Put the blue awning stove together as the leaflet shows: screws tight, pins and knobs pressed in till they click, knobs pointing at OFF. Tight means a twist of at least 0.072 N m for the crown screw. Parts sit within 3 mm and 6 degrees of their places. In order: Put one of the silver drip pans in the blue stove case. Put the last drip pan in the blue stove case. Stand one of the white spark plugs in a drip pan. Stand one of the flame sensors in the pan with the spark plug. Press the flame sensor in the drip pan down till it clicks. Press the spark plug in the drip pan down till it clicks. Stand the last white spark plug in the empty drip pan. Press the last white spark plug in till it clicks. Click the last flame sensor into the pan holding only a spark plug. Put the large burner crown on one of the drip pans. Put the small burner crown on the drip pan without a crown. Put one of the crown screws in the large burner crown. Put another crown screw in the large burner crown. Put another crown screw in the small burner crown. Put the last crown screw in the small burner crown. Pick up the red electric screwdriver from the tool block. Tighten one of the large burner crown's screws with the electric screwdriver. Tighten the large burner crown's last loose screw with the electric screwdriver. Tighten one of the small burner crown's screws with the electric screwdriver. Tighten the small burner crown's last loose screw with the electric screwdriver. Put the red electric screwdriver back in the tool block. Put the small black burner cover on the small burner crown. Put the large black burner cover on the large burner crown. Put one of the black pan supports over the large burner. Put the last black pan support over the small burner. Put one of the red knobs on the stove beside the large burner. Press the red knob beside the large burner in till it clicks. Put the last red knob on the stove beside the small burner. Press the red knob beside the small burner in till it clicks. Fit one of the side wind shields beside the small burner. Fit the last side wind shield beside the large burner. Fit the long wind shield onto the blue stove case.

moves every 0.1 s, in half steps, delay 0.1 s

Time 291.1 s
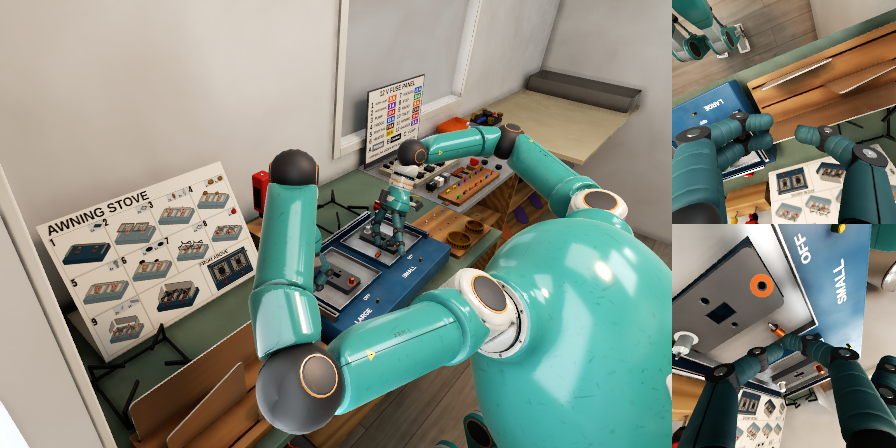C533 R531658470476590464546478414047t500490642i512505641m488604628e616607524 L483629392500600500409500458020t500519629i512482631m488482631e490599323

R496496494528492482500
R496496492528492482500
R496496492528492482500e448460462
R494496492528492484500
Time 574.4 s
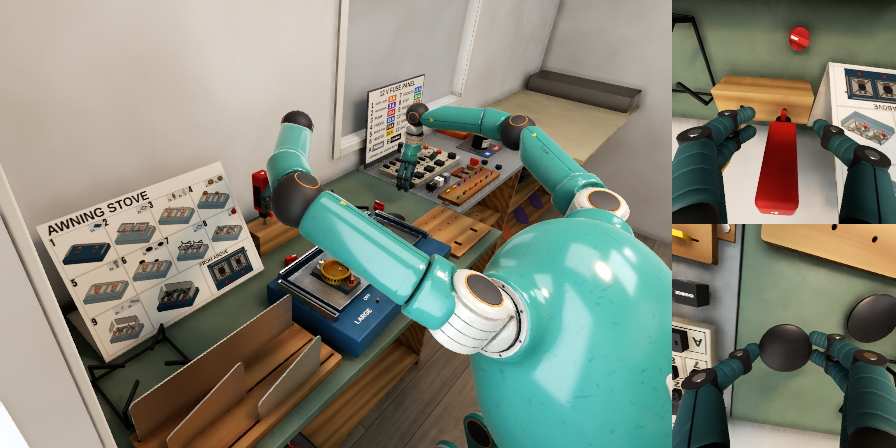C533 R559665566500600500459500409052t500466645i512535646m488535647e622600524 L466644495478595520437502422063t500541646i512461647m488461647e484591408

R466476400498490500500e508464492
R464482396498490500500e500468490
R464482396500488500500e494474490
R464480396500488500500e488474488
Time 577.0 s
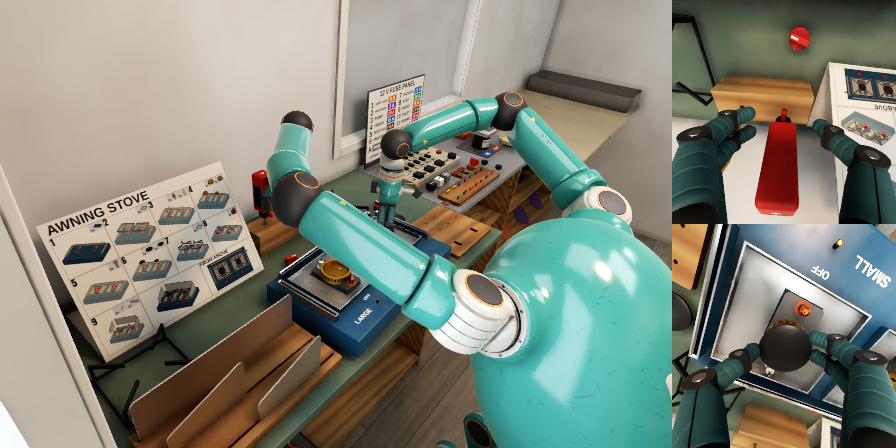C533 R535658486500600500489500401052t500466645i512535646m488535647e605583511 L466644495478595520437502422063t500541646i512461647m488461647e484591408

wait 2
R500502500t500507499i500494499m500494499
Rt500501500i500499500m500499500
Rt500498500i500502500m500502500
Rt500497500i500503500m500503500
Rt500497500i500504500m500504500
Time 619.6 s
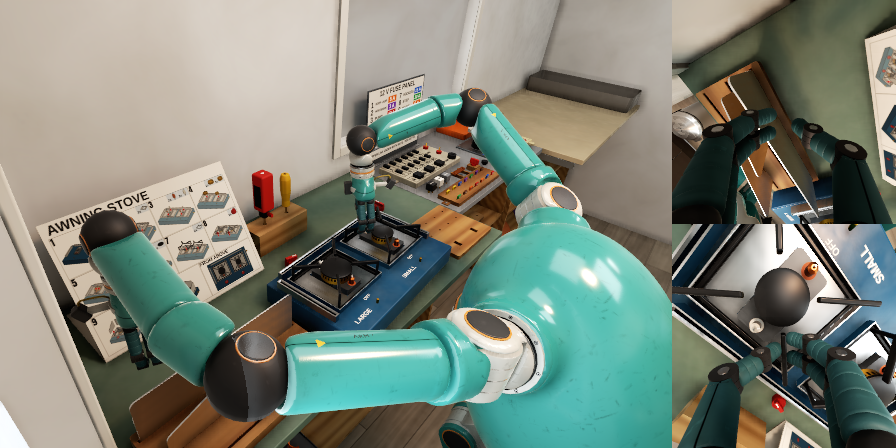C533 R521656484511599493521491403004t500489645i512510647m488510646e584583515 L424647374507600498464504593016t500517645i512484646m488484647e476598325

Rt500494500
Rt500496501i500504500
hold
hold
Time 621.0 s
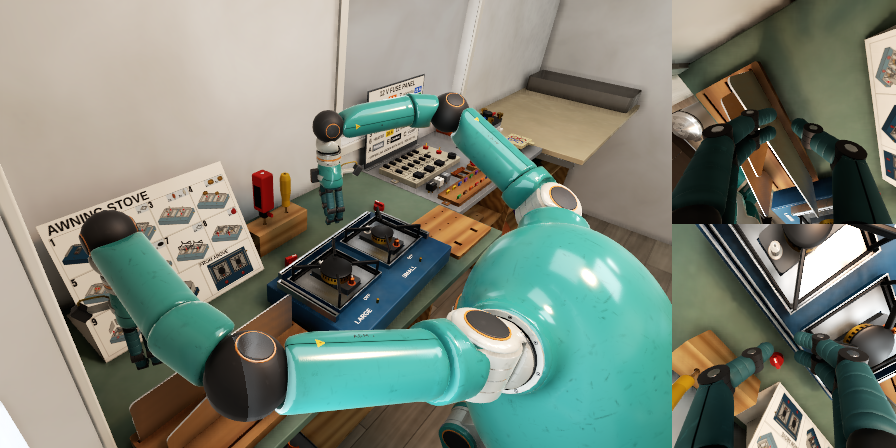C533 R496648482507600497537495407022t500480645i512519647m488519647e568583505 L424647374507600498464504593016t500517645i512484646m488484647e476598325

R412560496504480508500
R420564496504480508500
R436556498504484508500
R454542498502490506500
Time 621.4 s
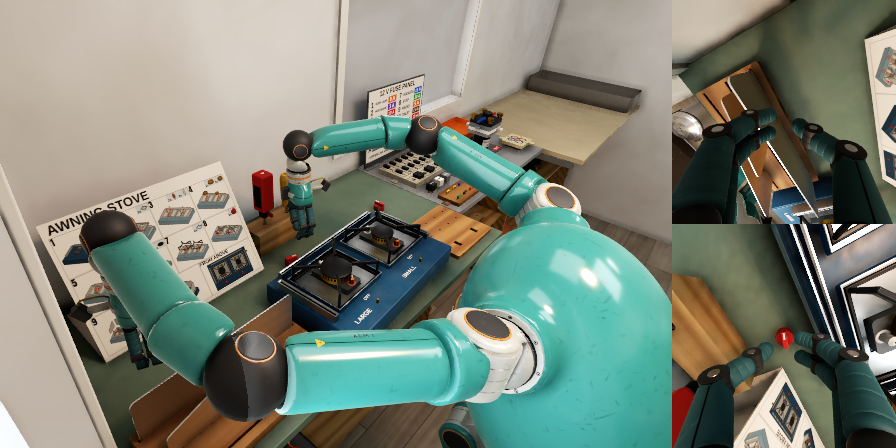C533 R478661481502600499551498414022t500480645i512519647m488519647e552594495 L424647375507600498464504593016t500517645i512484646m488484647e476598325

R476522500502494504500
R492508500
hold
hold
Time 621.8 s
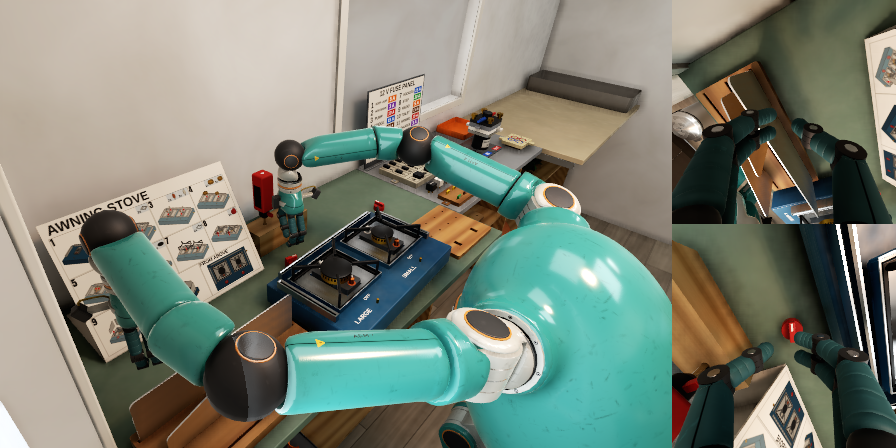C533 R473665480500600500554500416022t500480645i512519647m488519647e548599490 L424647375507600498464504593016t500517645i512484646m488484647e476598325

hold
R500502498500512500500t500496500i500504500m500504500
R498506496498524500500t500488500i500513500m500513500
R498508494498532500500t500488500
R498510494500536502500e498492494
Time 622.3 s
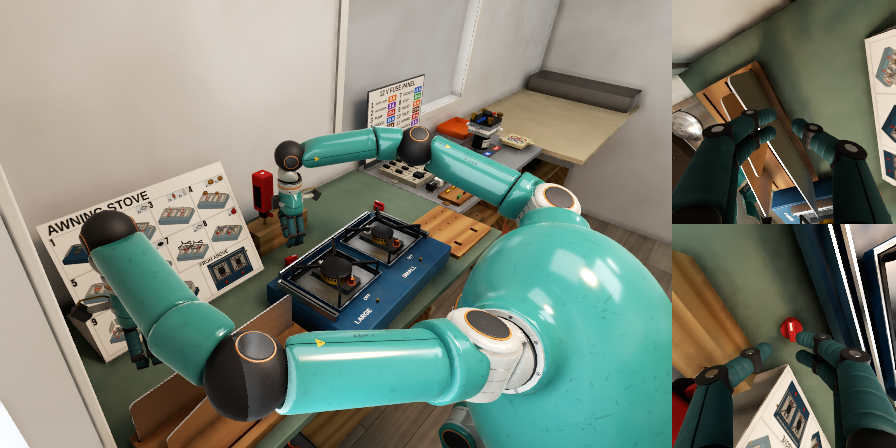C533 R473666480500600500546500411030t500476646i512523647m488523647e548599490 L424647374507600498464504593016t500517645i512484646m488484647e476598325

R498510492500538502500e498492494
R498508492500536500500
R498508494500532500500
R500510496500526500500
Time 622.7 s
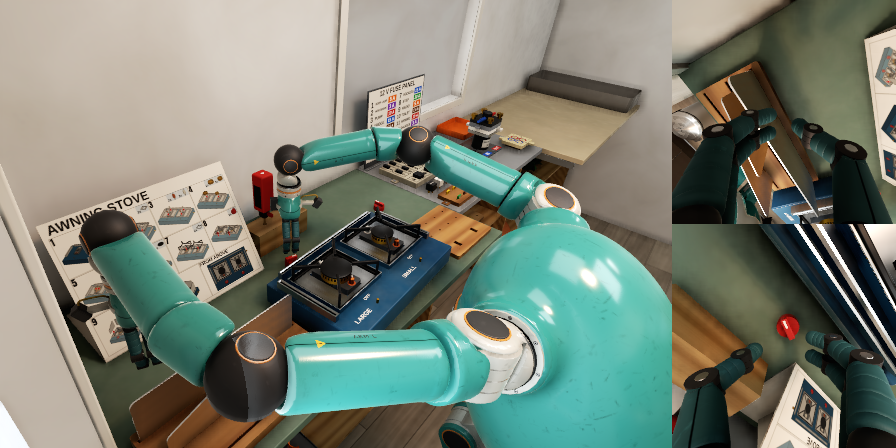C533 R473667478500600500520500402047t500467646i512532647m488532647e547598489 L424647374507600498464504593016t500517645i512484646m488484647e476598325

R500504498
R500500498500504500500
hold
hold
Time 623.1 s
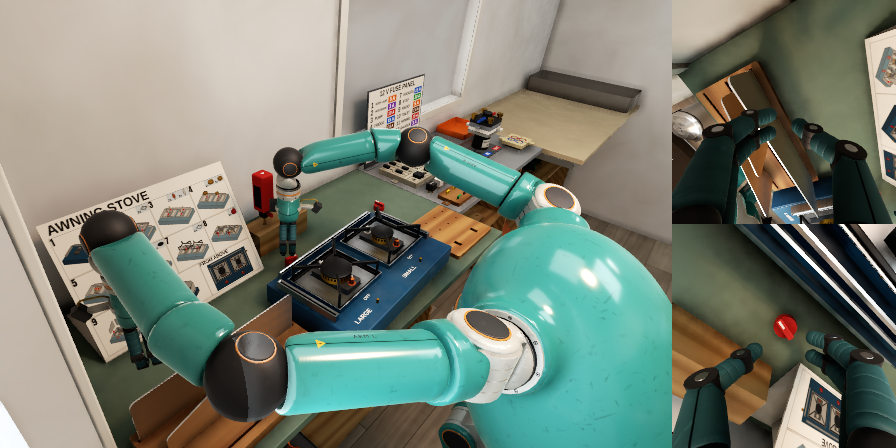C533 R473669478500600500508500400048t500467646i512532647m488532647e547599488 L424647374507600498464504593016t500517645i512484646m488484647e476598325

hold
R508522500500498500500
R514542498
R512546500
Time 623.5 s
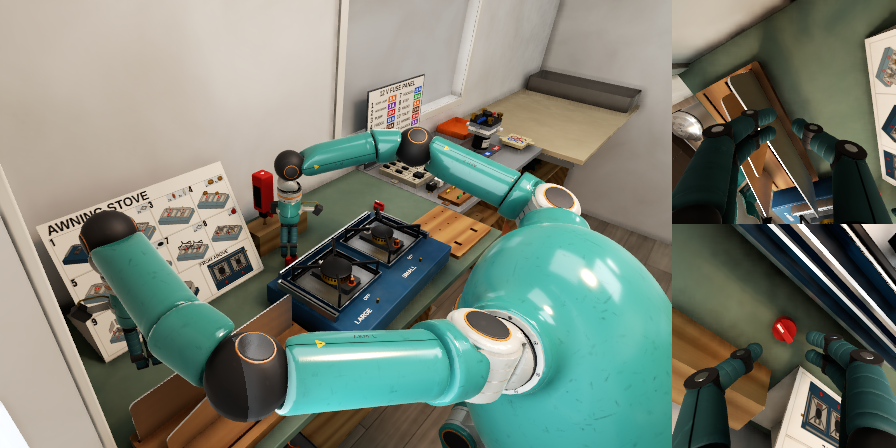C533 R474672478500600500509500400048t500467646i512532647m488532647e547599489 L424647374507600498464504593016t500517645i512484646m488484647e476598325

R506536500
R502532500
R500530500
R500518500
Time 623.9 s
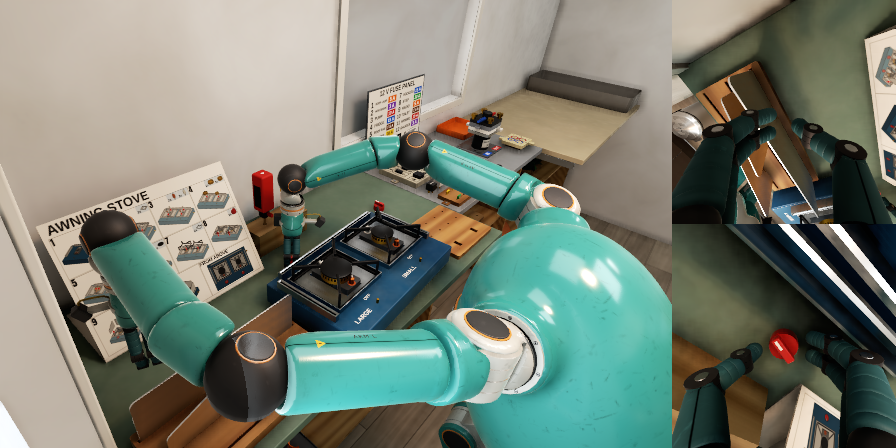C533 R475680477500600500508500400048t500467646i512532647m488532647e547603491 L424647374507600498464504593016t500517645i512484646m488484647e476598325

R500506500
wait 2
Rt500504500i500495500m500496500
Rt500505500m500495500
Rt500505500i500495500m500495500
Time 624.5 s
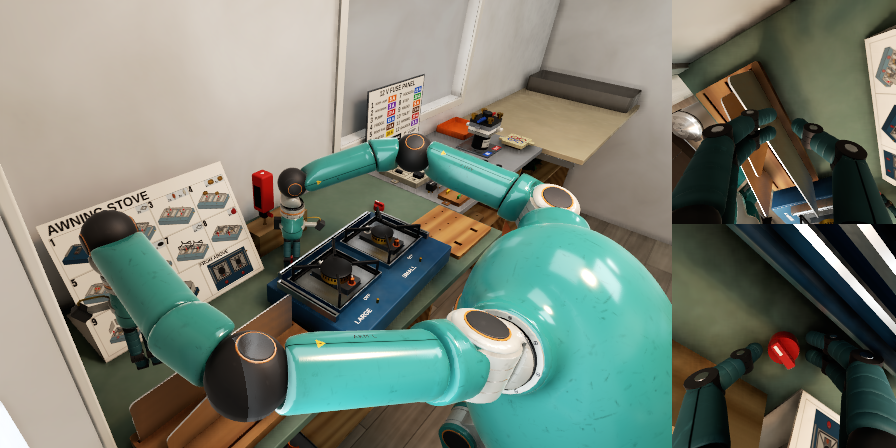C533 R475681477500600500508500400047t500468646i512531647m488531647e547604491 L424647375507600498464504593016t500517645i512484646m488484647e476598325

Rt500505500i500495500m500495500
Rt500505500i500495500m500495500
Rt500505500i500495500m500495500
Rt500505500i500495500m500495500
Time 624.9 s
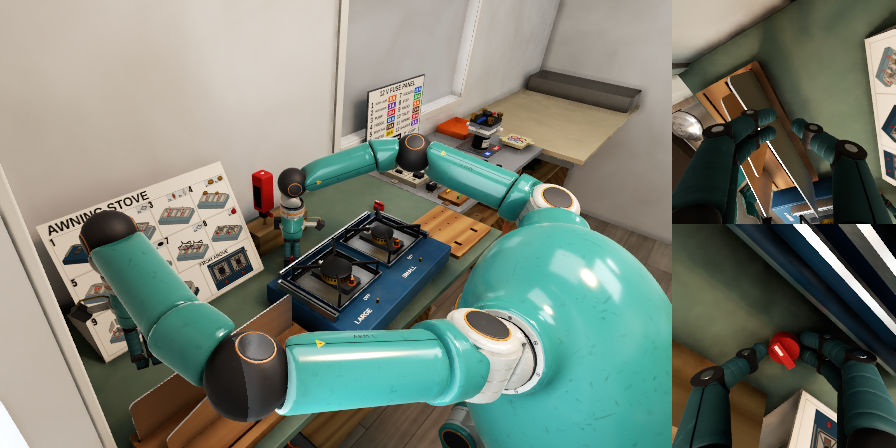C533 R475681477500600500508500400034t500474646i512525647m488525647e547604491 L424647374507600498464504593016t500517645i512484646m488484647e476598325

Rt500501500i500495500m500499500
Rt500503499i500498499m500498499
Rt500510497i500494498m500493498
Rt500516494i500490496m500489496
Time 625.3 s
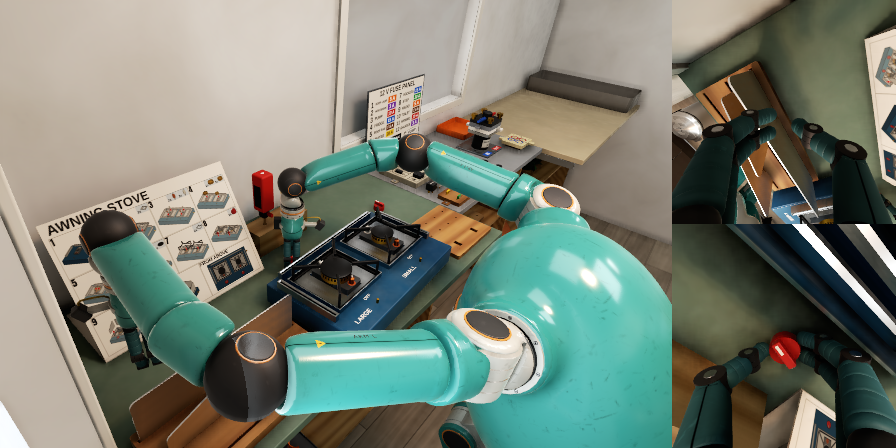C533 R475681477500600500508500400030t500476646i512522647m488523647e547604491 L424647374507600498464504593016t500517645i512484646m488484647e476598325

Rt500512496i500492498m500491498
Ri500491497
Rm500491498
hold
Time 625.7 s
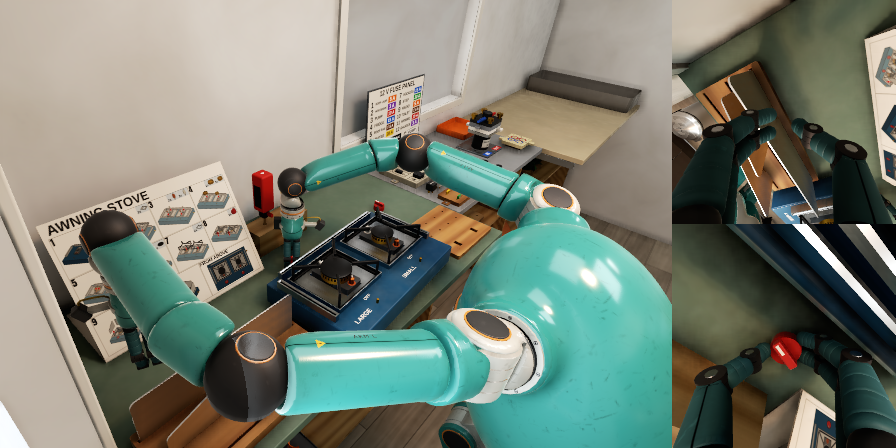C533 R475681477500600500508500400027t500478645i512522646m488523647e547604491 L424647374507600498464504593016t500517645i512484646m488484647e476598325

hold
R500472500500494500500
R500442500500488500500
R500418498500476500500
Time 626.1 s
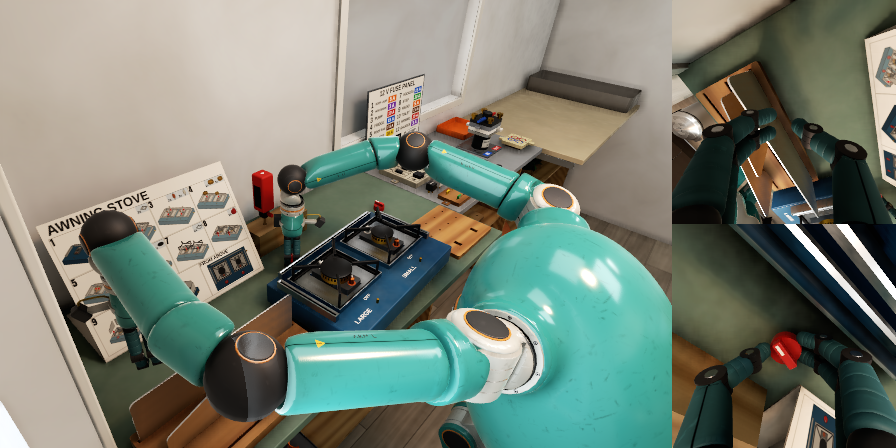C533 R475677477500600500511500401027t500478645i512521646m488523647e547603491 L424647375507600498464504593016t500517645i512484646m488484647e476598325

R502410498500466498500
R500406500500462498500
R500406500500462500500
R502406498500462500500
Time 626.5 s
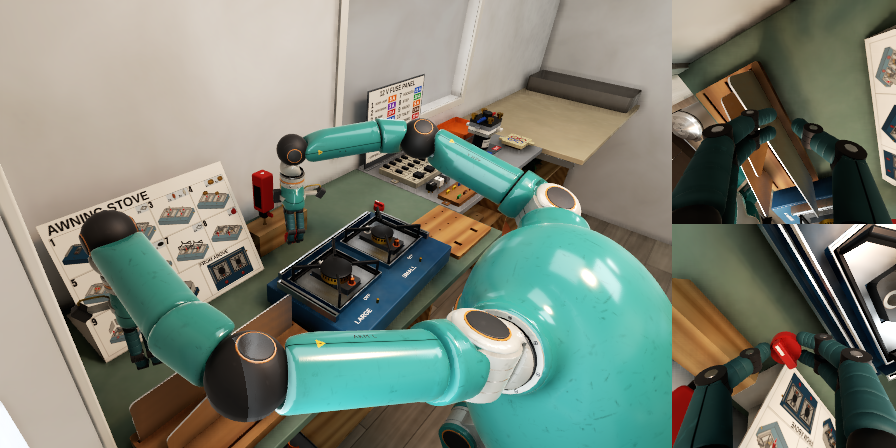C533 R475658477500600500536500407027t500478645i512521646m488523647e549594490 L424647374507600498464504593016t500517645i512484646m488484647e476598325

R502406498500462500500
R506414492500462500500
R512424486500462498500
R524440476500462498500
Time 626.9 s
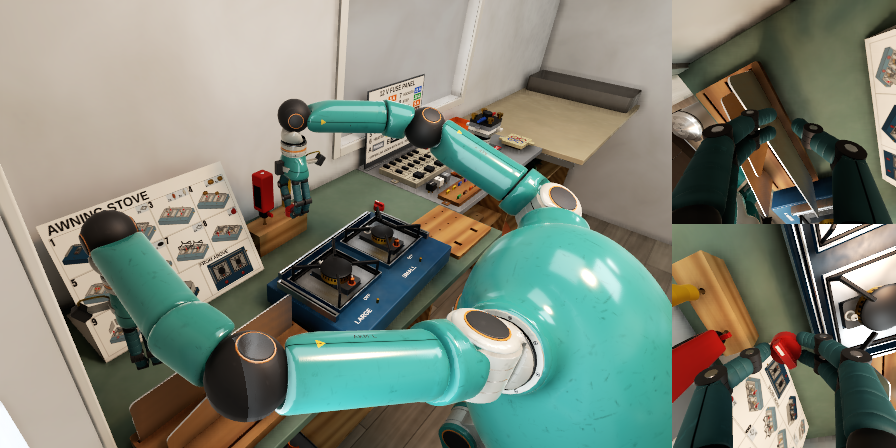C533 R476638476499600500561500421027t500478645i512521646m488523647e551587488 L424647374507600498464504593016t500517645i512484646m488484647e476598325

R534454464500462500500
R546474454500464500500
R554488444500462500500e536468524
R560496436500462500500
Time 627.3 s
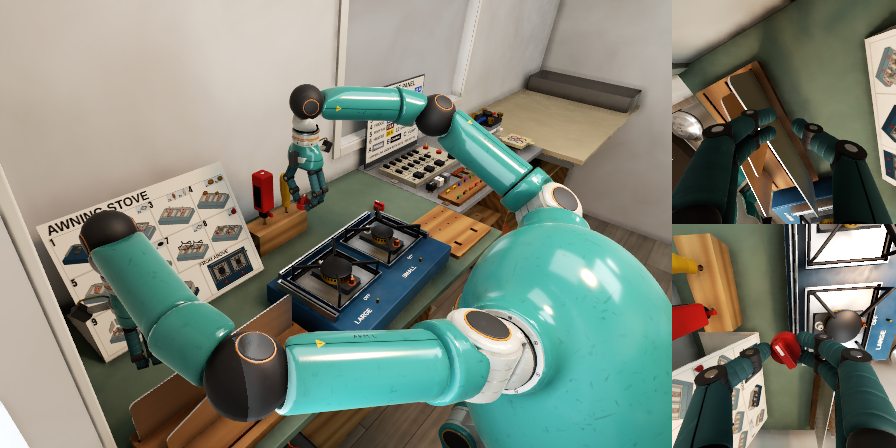C533 R485629468500600500581500442027t500478645i512521646m488523647e556580490 L424647375507600498464504593016t500517645i512484646m488484647e476598325

R564500432500462498500t500512496m500490497
R566500432498462498500t500513496i500490497m500489497
R566502432498462498500
R564508434500462498500t500515495i500488497m500487496
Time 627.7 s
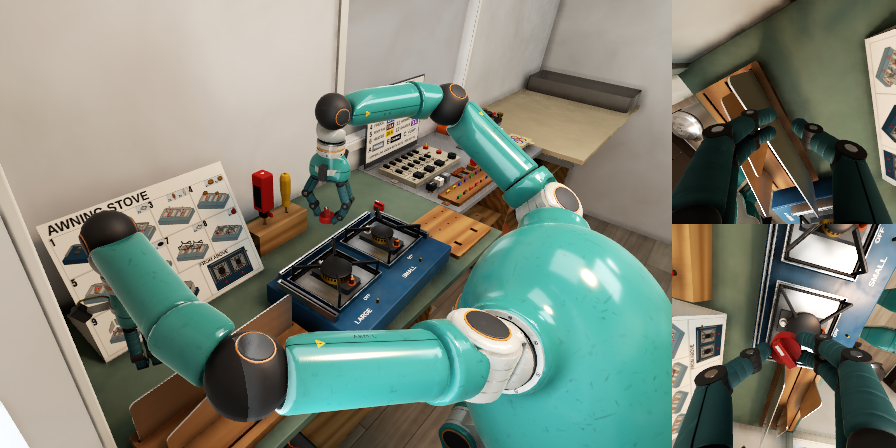C533 R499629454499600500595500468027t500478645i512521646m488522646e563575494 L424647374507600498464504593016t500517645i512484646m488484647e476598325

R562514436500462498500
R558524438498462500500t500516494i500488496
R558534440498462500500e502500502
R556544442500462498500e494502496
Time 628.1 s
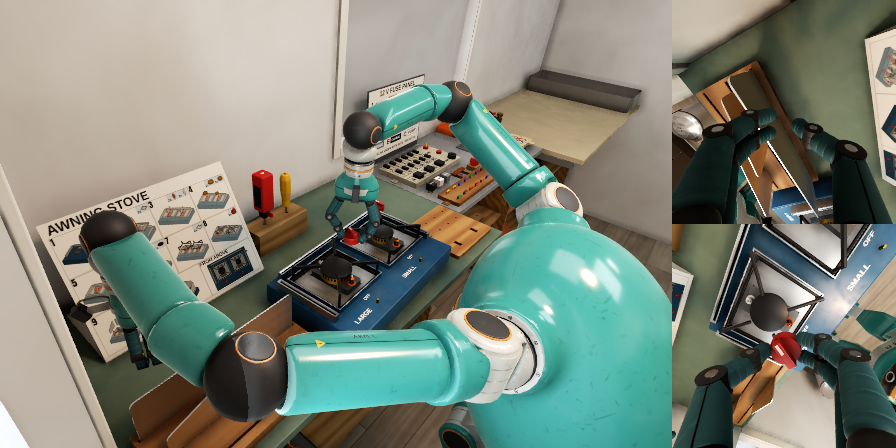C533 R513633440499600500600501497027t500478645i512521646m488522646e565574496 L424647374507600498464504593016t500517645i512484646m488484647e476598325

R554552444500462498500e486510494
R552556446500462498500e482514492
R550556448500464500500
R544548454500468500500
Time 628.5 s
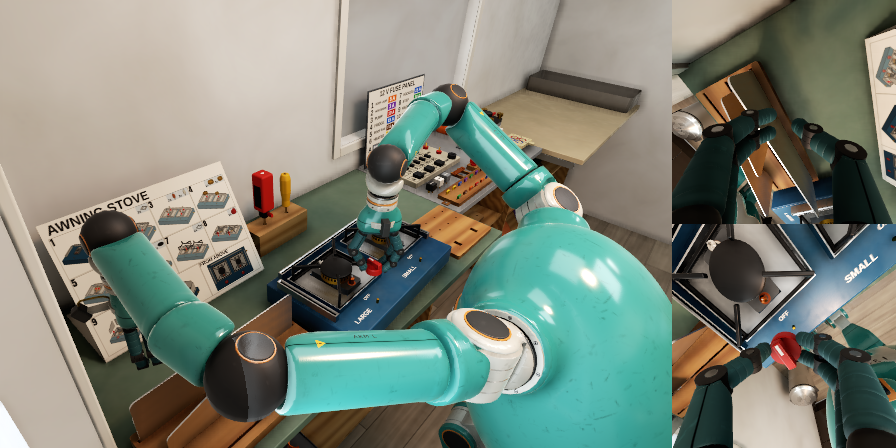C533 R525644429500600500597500526026t500478645i512521646m488522646e563575495 L424647375507600498464504593016t500517645i512484646m488484647e476598325

R532536466500476500500
R518520482498486500500
hold
hold
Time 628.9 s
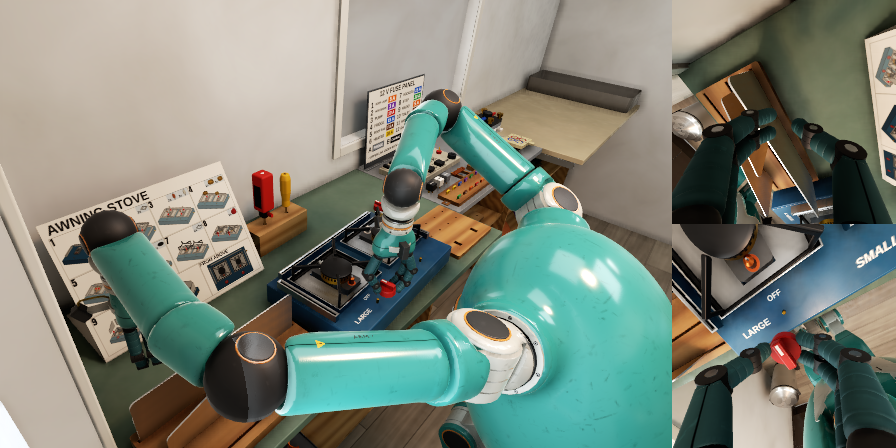C533 R531651423500600500591500540026t500478645i512521646m488522646e559578492 L424647374507600498464504593016t500517645i512484646m488484647e476598325

hold
hold
R494522514502502504500
R490542528504504510500
R488548532504504512500
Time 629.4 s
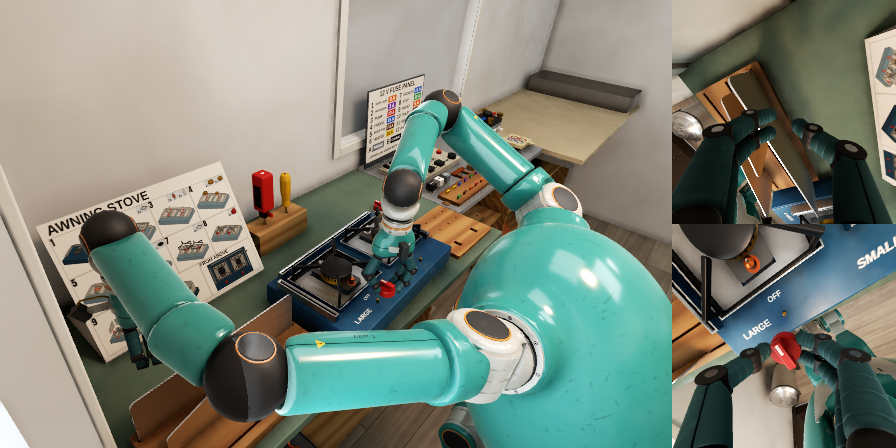C533 R531652424498600500592501540026t500478645i512521646m488522646e559578493 L424647374507600498464504593016t500517645i512484646m488484647e476598325

R490544526502504510500
R494538516
R498530506500502502500
R500518502
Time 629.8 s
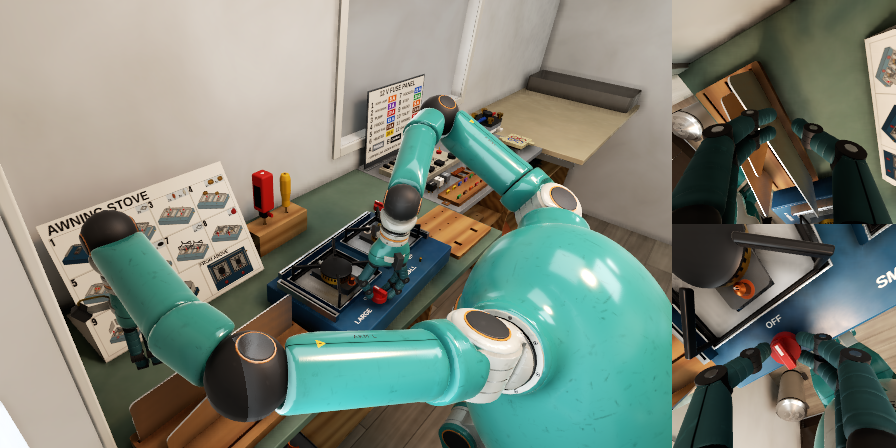C533 R529662429492600501593507537026t500478645i512521646m488522646e559583496 L424647375507600498464504593016t500517645i512484646m488484647e476598325

hold
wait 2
Rt500508497i500494498m500493498
Rt500501500i500499500m500499500
Rt500499500i500501500m500502500
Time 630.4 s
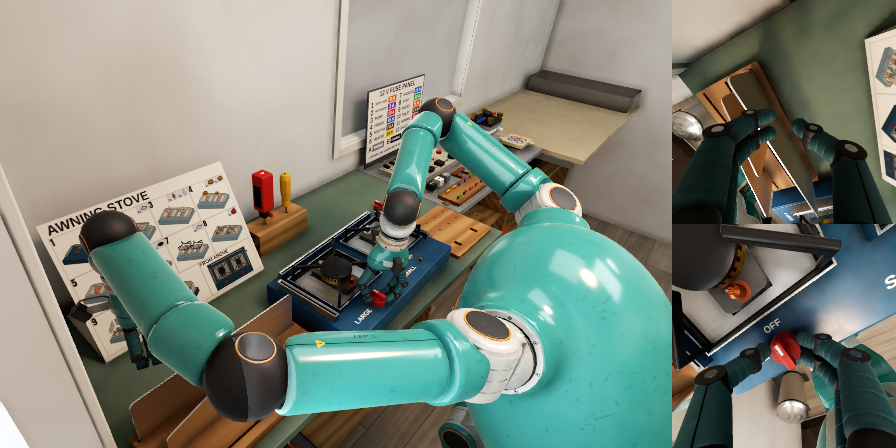C533 R528664429492600501593507537027t500477645i512521646m488522646e558584497 L424647374507600498464504593016t500517645i512484646m488484647e476598325

Rt500498500i500503500m500503500
Rt500497500i500504500m500504500
Rt500494500i500508500m500507500
Rt500494500m500505500
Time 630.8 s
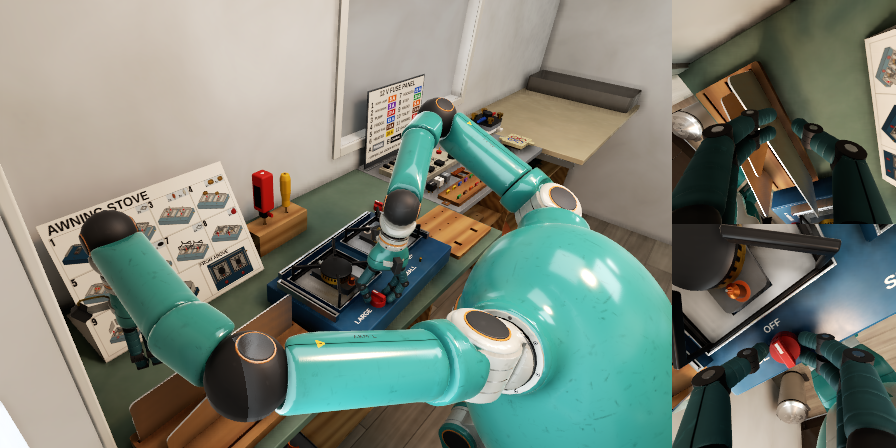C533 R529664429492600501593507537034t500474646i512524647m488526647e558584497 L424647375507600498464504593016t500517645i512484646m488484647e476598325

Rt500496500
Ri500502500
hold
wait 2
R500486500
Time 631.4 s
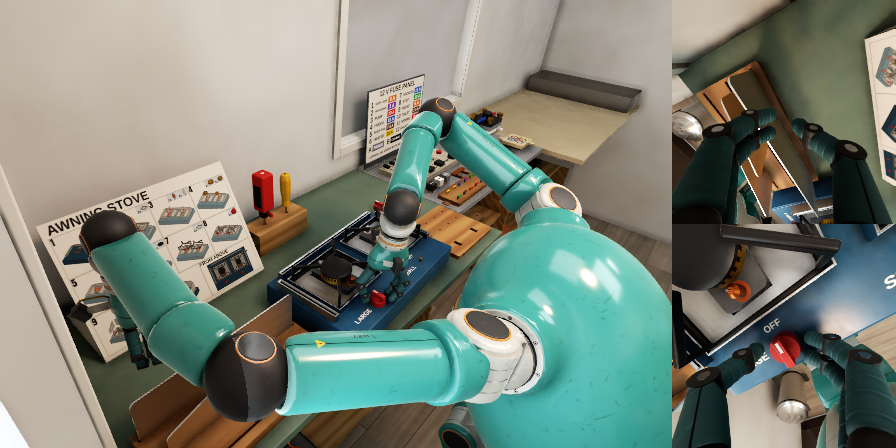C533 R529664429492600501593507537044t500469646i512530647m488530647e558584497 L424647375507600498464504593016t500517645i512484646m488484647e476598325

R500474498e508480496
R500470498
R500476500
R500486502
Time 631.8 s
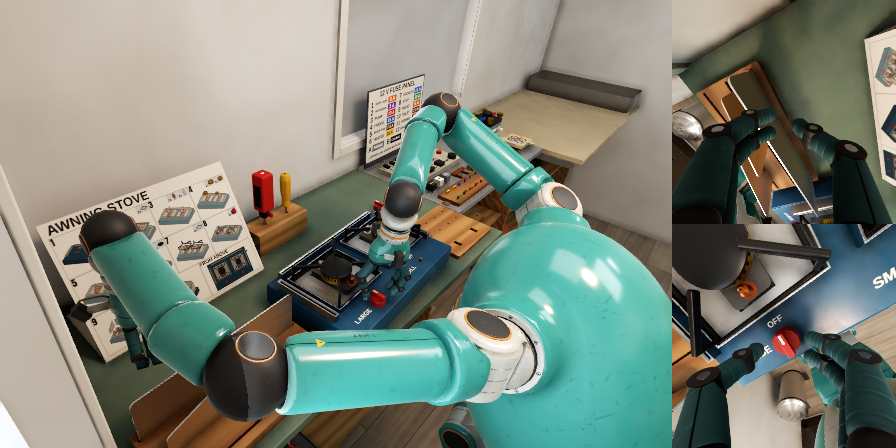C533 R529659429491600502593507537044t500469646i512530647m488530647e560581496 L424647374507600498464504593016t500517645i512484646m488484647e476598325

R500494500
hold
hold
R500494500500490500500t500505500i500496500m500496500
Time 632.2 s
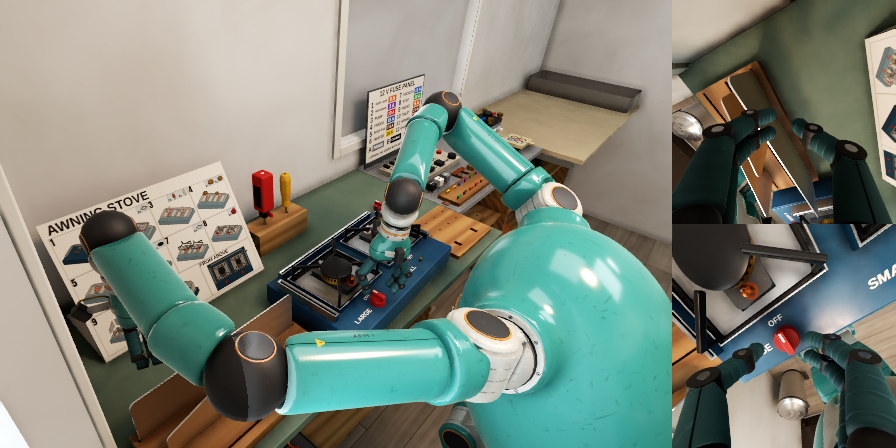C533 R529658429492600502593507537044t500469646i512530647m488530647e561580496 L424647374507600498464504593016t500517645i512484646m488484647e476598325

R502488498500478498500t500508500i500492500m500493500
R504484498500472494500t500505499i500496499m500496499
R506482498502468494500t500503500i500497500m500497500
R506480496502466494500t500505500i500495500m500495500
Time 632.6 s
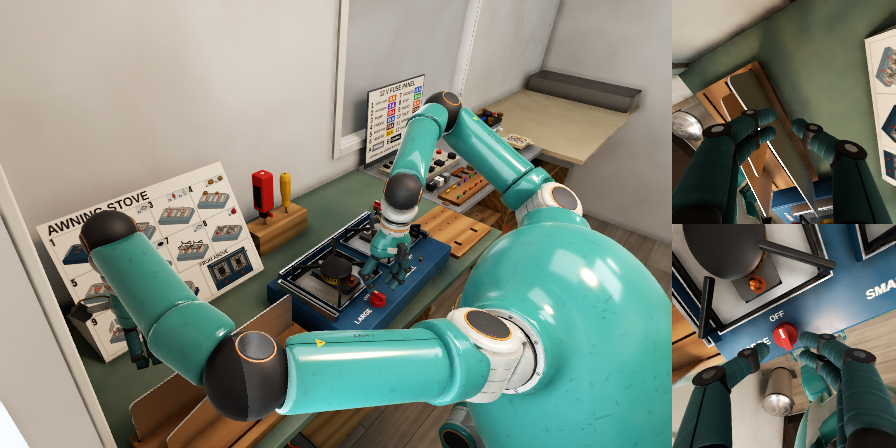C533 R529655429494600501584504555032t500475645i512525646m488525646e561580497 L424647375507600498464504593016t500517645i512484646m488484647e476598325

R504480496500468494500i500496500m500496500
R504480496500468494500i500495500m500495500
R506482498500468494500t500505498i500496499m500496499
R506484496500472496500t500501500i500498500m500498500
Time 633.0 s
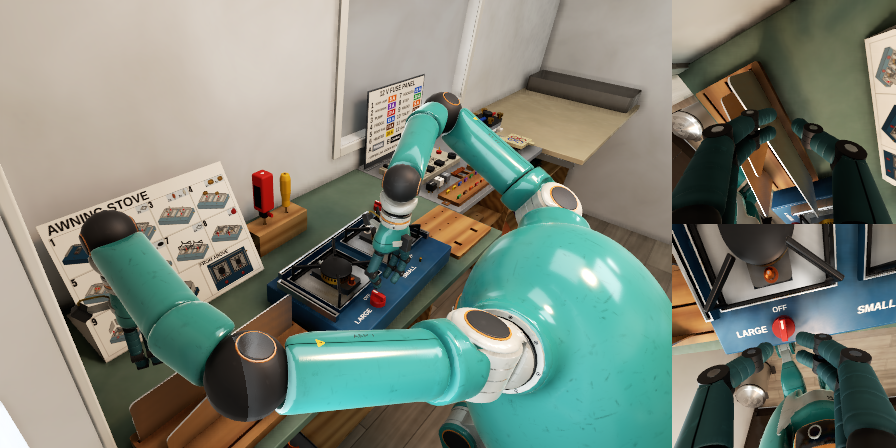C533 R530651428498600500570501572023t500480645i512520646m488520646e561581497 L424647375507600498464504593016t500517645i512484646m488484647e476598325

R502488498500478498500t500499500e502496498
R500494498500488498500t500498501
R500498500
hold
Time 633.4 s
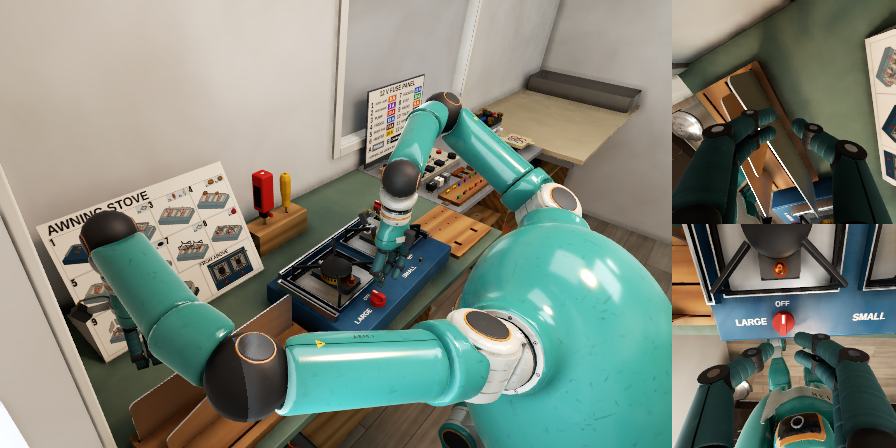C533 R531649428500600500560500580022t500480645i512519646m488519646e561581497 L424647374507600498464504593016t500517645i512484646m488484647e476598325

hold
hold
R494520504500504500500
R488538508500510500500
R488544510500510500500
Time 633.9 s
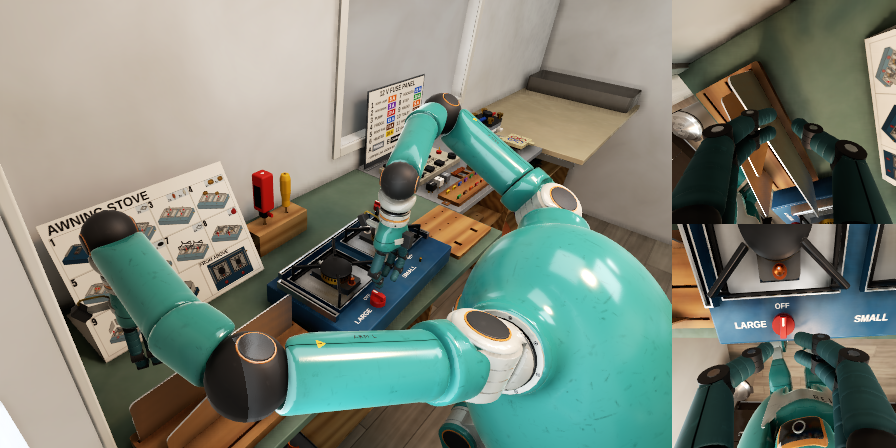C533 R530651428500600500561500579022t500480645i512519646m488519646e560581497 L424647374507600498464504593016t500517645i512484646m488484647e476598325

R490540508500508500500
R496536504
R498528502
R500516502
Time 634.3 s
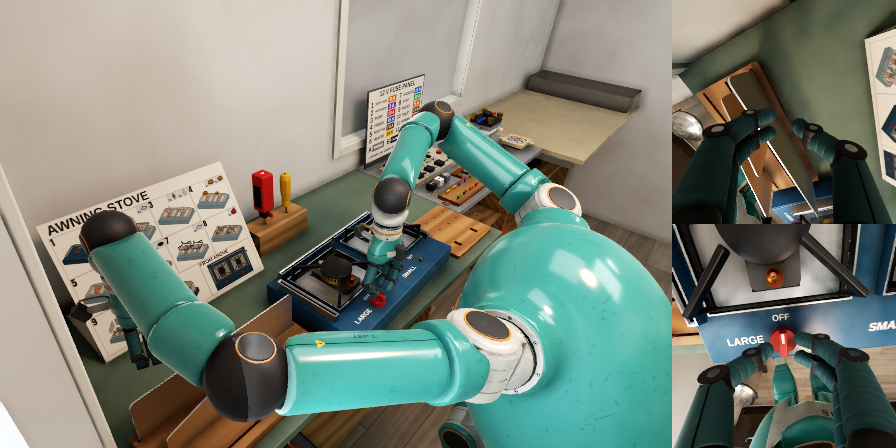C533 R528660429500600500565500576022t500480645i512519646m488519646e558586498 L424647374507600498464504593016t500517645i512484646m488484647e476598325

hold
R500500500
hold
Rt500504500i500496500m500497500
Rt500505500m500496500
Rt500505500i500496500m500496500
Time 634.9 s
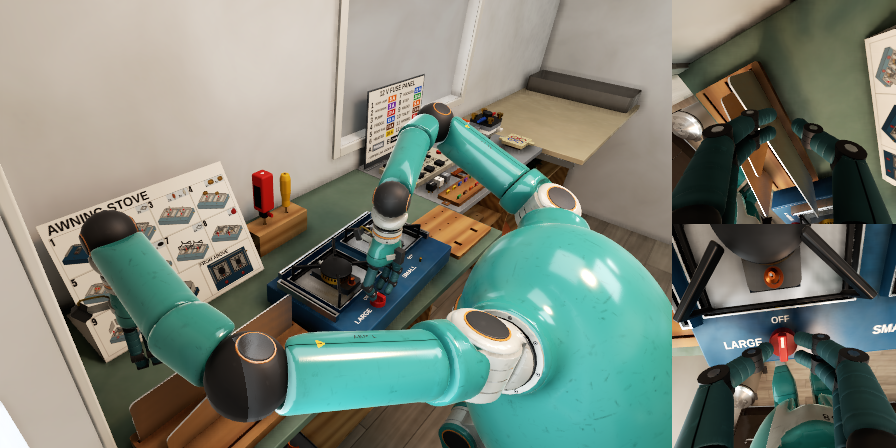C533 R528661430500600500565500576021t500480646i512518646m488519646e558587498 L424647374507600498464504593016t500517645i512484646m488484647e476598325

Rt500505500i500495500m500496500
Rt500505500m500496500
Rt500505500i500495500m500496500
Rt500500499i500495500m500496500
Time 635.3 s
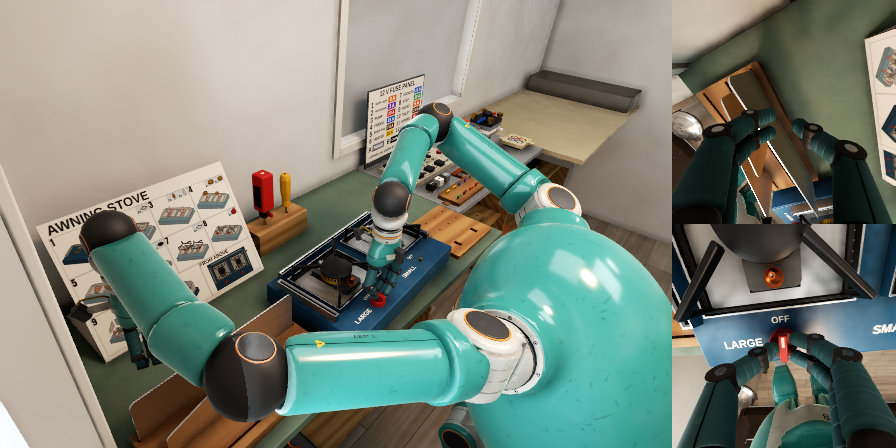C533 R528661430500600500565500576010t500486646i512513646m488514646e558587498 L424647374507600498464504593016t500517645i512484646m488484647e476598325

Rt500499500i500498500m500496500
Rt500508497i500495498m500496498
Rt500523489i500486493m500487494
Rt500534479i500477487m500478488
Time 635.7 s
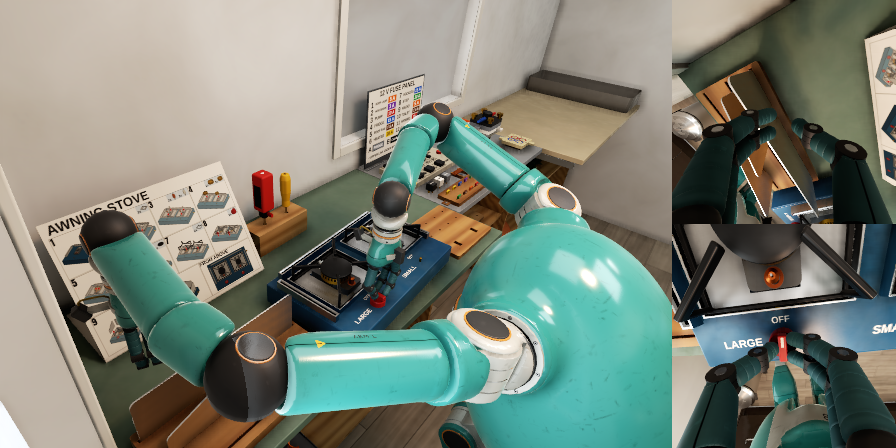C533 R528661430500600500565500576007t500486646i512510647m488511647e558587498 L424647375507600498464504593016t500517645i512484646m488484647e476598325

Rt500535477i500474485m500474486
Ri500473485
Rt500532478m500474485
hold
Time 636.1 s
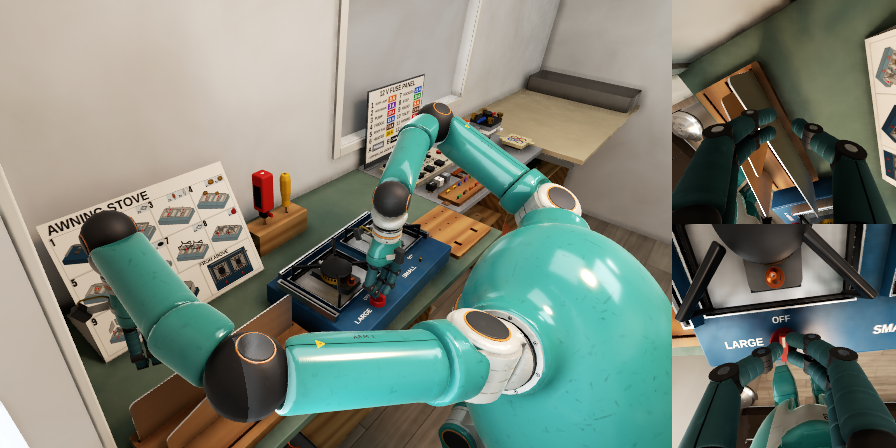C533 R528661429500600500565500576002t500491644i512510646m488510646e558587498 L424647374507600498464504593016t500517645i512484646m488484647e476598325

hold
R500504500500492500500
R500508502500486500500
R500514502502490500500
R502522502
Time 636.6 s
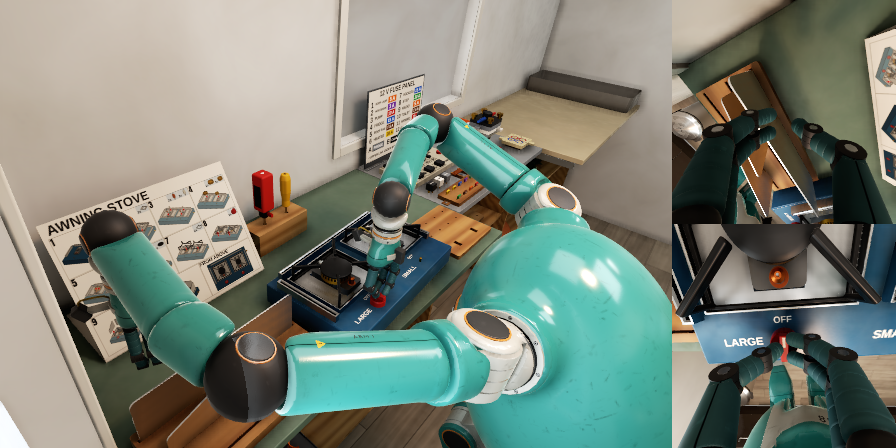C533 R528661429500600499561501580002t500491644i512510646m488510646e558588498 L424647374507600498464504593016t500517645i512484646m488484647e476598325

R502528502
R502532502
R502532502e494510500
R502530504e494512500
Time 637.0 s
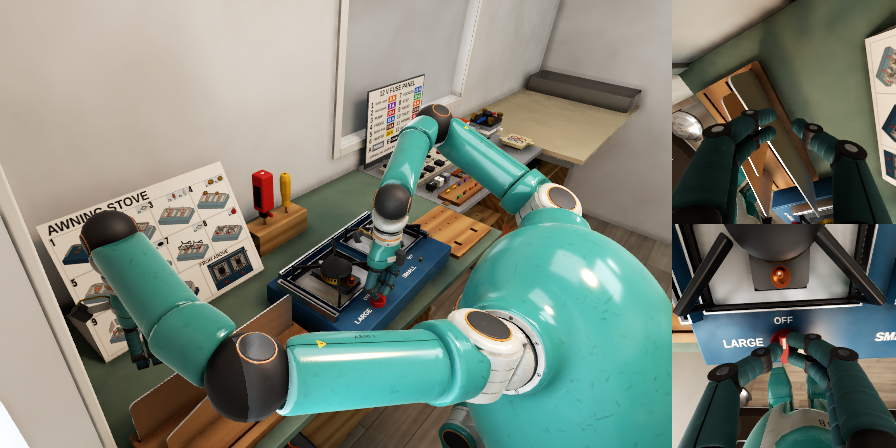C533 R528662429499600500560501580003t500490644i512510645m488510645e557588498 L424647374507600498464504593016t500517645i512484646m488484647e476598325

Re494512500
hold
hold
R502516502t500526485i500480490m500480491
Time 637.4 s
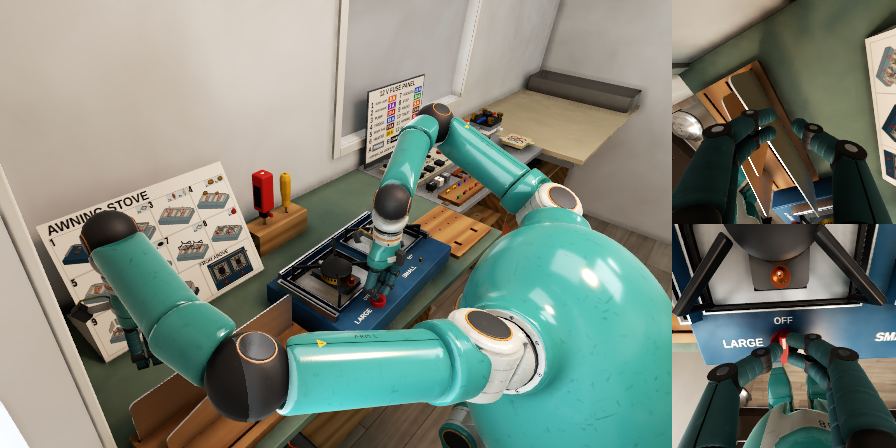C533 R528662429499600500560501580003t500490644i512510645m488510645e557587498 L424647374507600498464504593016t500517645i512484646m488484647e476598325

R502504502t500509496i500493498m500493498
R502504502t500499500i500501500m500501500
Rt500498500i500502500m500502500
Rt500497500i500503500m500503500
